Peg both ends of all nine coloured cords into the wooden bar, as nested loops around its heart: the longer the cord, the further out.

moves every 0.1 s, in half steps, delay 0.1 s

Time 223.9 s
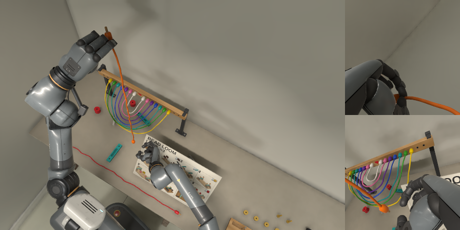C563 R479792352423552538557527577007t517530607i525563609m506544575r487540567e555763244 L466625366557506582460589521000t517463608i524450609m506455563r486457556e404725361

hold
hold
hold
hold
hold
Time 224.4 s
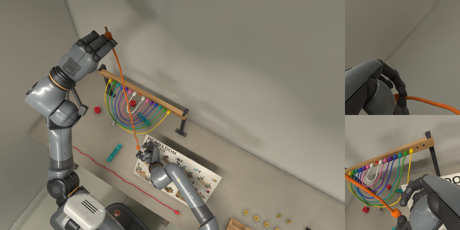C563 R479792352423552538557527577007t517530607i525563609m506544575r487540567e555763244 L466625366557506582460589521000t517463608i524450609m506455563r486457556e404725361

hold
hold
hold
hold
hold
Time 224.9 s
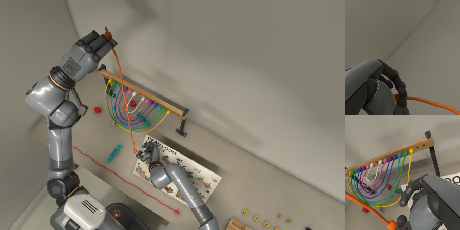C563 R479792352423552538557527577007t517530607i525563609m506544575r487540567e555763244 L466625366557506582460589521000t517463608i524450609m506455563r486457556e404725361

hold
hold
hold
hold
hold
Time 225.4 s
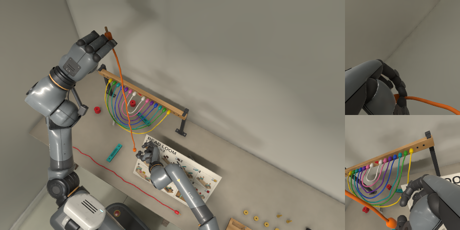C563 R479792352423552538557527577007t517530607i525563609m506544575r487540567e555763244 L466625366557506582460589521000t517463608i524450609m506455563r486457556e404725361

hold
hold
hold
hold
hold
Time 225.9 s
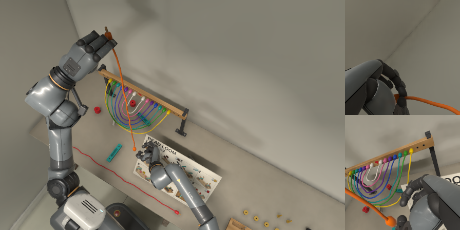C563 R479792352423552538557527577007t517530607i525563609m506544575r487540567e555763244 L466625366557506582460589521000t517463608i524450609m506455563r486457556e404725361

hold
hold
hold
hold
hold
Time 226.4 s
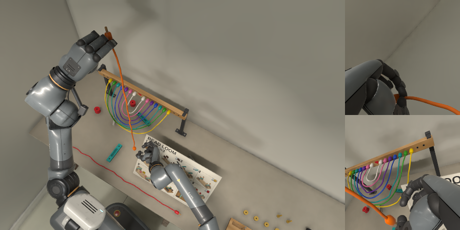C563 R479792352423552538557527577007t517530607i525563609m506544575r487540567e555763244 L466625366557506582460589521000t517463608i524450609m506455563r486457556e404725361

hold
hold
hold
hold
R492500503502500496500
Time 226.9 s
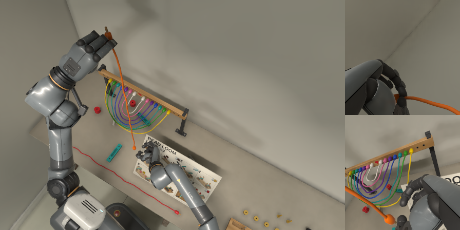C563 R479792352423552538557527577007t517530607i525563609m506544575r487540567e555763244 L466625366557506582460589521000t517463608i524450609m506455563r486457556e404725361

R484500503502500494500
R480500504502500494500
R480500504502500494500
R488500503500500496500
R496500500
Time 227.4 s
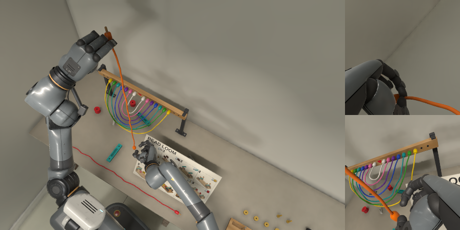C563 R476792353426555539558524578007t517530607i525563609m506544575r487540567e555761248 L466625366557506582460589521000t517463608i524450609m506455563r486457556e404725361

hold
hold
R492500507
R483500513502498498500
R479502516
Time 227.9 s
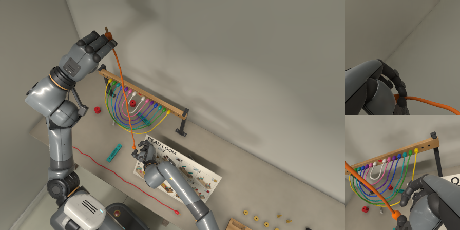C563 R474792354426555539558523578007t517530607i525563609m506544575r487540567e554761250 L466625365557506582460589521000t517463608i524450609m506455563r486457556e404725361

R479502512
R486500505
hold
hold
R502500500
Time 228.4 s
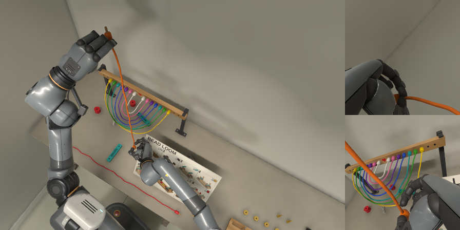C563 R471792356426556539558522578007t517530607i525563609m506544575r487540567e553760255 L466625366557506582460589521000t517463608i524450609m506455563r486457556e404725361

hold
L500500500
Rt500503500i500496500
Rt500504500i500495500
Ri500495500
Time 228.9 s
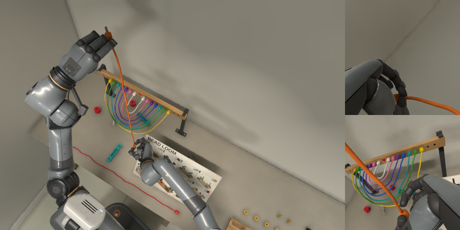C563 R471792357426556539558522578006t517531607i525562609m506544575r487540567e553760255 L466625366557506582460589521000t517463608i524450609m506455563r486457556e404725361

Rt500503500i500495500
Ri500495500
Rt500503500i500495500
Rt500504500i500495500
Rt500501500i500495499
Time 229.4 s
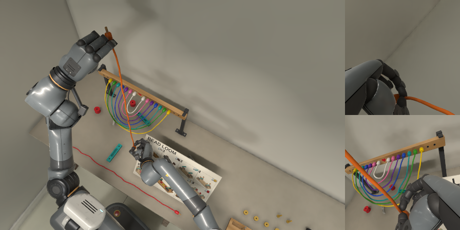C563 R471792356426556539558522578000t517535608i524553609m506544575r487540567e553760255 L466625366557506582460589521000t517464608i524450609m506455563r486457556e404725361

Rt500499500i500494499
Rt500501499i500498499
Rt501506498i500496497m500500498r500500499
Rm500500497r500500498
Rt501506498r500500497
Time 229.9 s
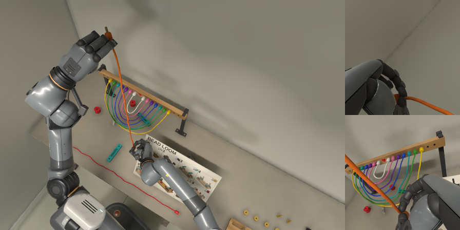C563 R471792356426556539558522578000t517535608i524551610m506544574r487540566e553760255 L466625366557506582460589521000t517464608i524450609m506455563r486457556e404725361

Rm500500498
hold
Rm500500499r500500499
Rm500500499
hold
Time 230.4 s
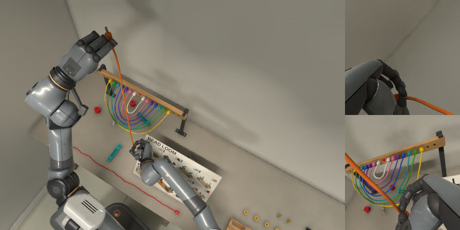C563 R471792356426556539558522578000t517536608i524552610m506544571r487540563e553760255 L466625366557506582460589521000t517464608i524450609m506455563r486457556e404725361

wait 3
R504494506504500498500 L496508506498502502500
R509488511508500493500 L493520515494504504500
R516480521513498487500 L486538527491508509500e469520516
R520472531517496483500 L481558540487510515500
R525466536523496480500 L474572550483514519500
